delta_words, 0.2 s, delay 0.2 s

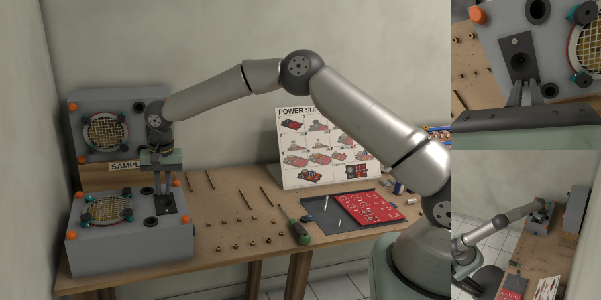R -155 529 792, 0 100 0, -99 0 -12, 14. Base. Camera 670, 2 45 89, 100 -4 0

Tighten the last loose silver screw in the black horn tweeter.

R cw 6 close 14 B500500500
